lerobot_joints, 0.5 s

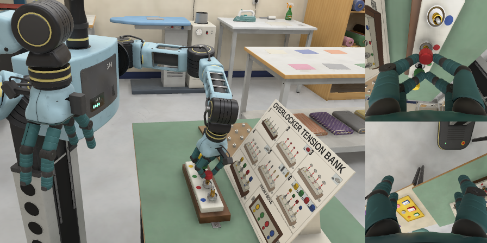R joints 47 128 -19 124 -49 102 106, 259 -398 348, 0 0 -100, 0 100 0, 112, tips 19 -66 131, 19 66 131, -19 66 131, -19 -66 131. L joints 91 10 -99 81 -82 95 -67, 436 22 101, -17 19 -97, -74 -67 0, 19, tips 19 17 130, 19 -18 131, -19 -7 127, -19 5 127. Torso joints 731. Base. Camera 578 -807 660, -23 87 -44, 96 28 5
{"right_j1.pos": 47.0, "right_j2.pos": 128.4, "right_j3.pos": -18.5, "right_j4.pos": 123.7, "right_j5.pos": -49.0, "right_j6.pos": 101.7, "right_j7.pos": 106.0, "right_grip.pos": 100, "right_thumb_x.pos": 18.6, "right_thumb_y.pos": -65.8, "right_thumb_z.pos": 131.2, "right_index_x.pos": 18.6, "right_index_y.pos": 65.7, "right_index_z.pos": 131.2, "right_middle_x.pos": -18.6, "right_middle_y.pos": 65.7, "right_middle_z.pos": 131.2, "right_ring_x.pos": -18.6, "right_ring_y.pos": -65.7, "right_ring_z.pos": 131.2, "left_j1.pos": 91.3, "left_j2.pos": 10.1, "left_j3.pos": -99.5, "left_j4.pos": 80.9, "left_j5.pos": -81.5, "left_j6.pos": 94.5, "left_j7.pos": -67.5, "left_grip.pos": 17, "left_thumb_x.pos": 19.1, "left_thumb_y.pos": 17.0, "left_thumb_z.pos": 130.5, "left_index_x.pos": 18.6, "left_index_y.pos": -18.2, "left_index_z.pos": 130.7, "left_middle_x.pos": -18.6, "left_middle_y.pos": -6.9, "left_middle_z.pos": 127.1, "left_ring_x.pos": -18.6, "left_ring_y.pos": 5.1, "left_ring_z.pos": 126.9, "t1.pos": 731.0, "forward.pos": 0.0, "left.pos": 0.0, "turn_left.pos": 0.0}

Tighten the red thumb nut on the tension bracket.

{"right_j1.pos": 46.9, "right_j2.pos": 128.3, "right_j3.pos": -18.5, "right_j4.pos": 123.6, "right_j5.pos": -49.0, "right_j6.pos": 101.6, "right_j7.pos": 106.0, "right_grip.pos": 100, "right_thumb_x.pos": 18.6, "right_thumb_y.pos": -65.8, "right_thumb_z.pos": 131.2, "right_index_x.pos": 18.6, "right_index_y.pos": 65.7, "right_index_z.pos": 131.2, "right_middle_x.pos": -18.6, "right_middle_y.pos": 65.7, "right_middle_z.pos": 131.2, "right_ring_x.pos": -18.6, "right_ring_y.pos": -65.7, "right_ring_z.pos": 131.2, "left_j1.pos": 95.1, "left_j2.pos": 12.7, "left_j3.pos": -103.0, "left_j4.pos": 94.0, "left_j5.pos": -96.8, "left_j6.pos": 88.1, "left_j7.pos": -135.8, "left_grip.pos": 4, "left_thumb_x.pos": 18.9, "left_thumb_y.pos": 3.4, "left_thumb_z.pos": 125.2, "left_index_x.pos": 18.6, "left_index_y.pos": -0.2, "left_index_z.pos": 123.8, "left_middle_x.pos": -18.6, "left_middle_y.pos": -0.1, "left_middle_z.pos": 123.7, "left_ring_x.pos": -18.6, "left_ring_y.pos": -1.3, "left_ring_z.pos": 123.4, "t1.pos": 731.0, "forward.pos": -0.1, "left.pos": 0.0, "turn_left.pos": 0.0}
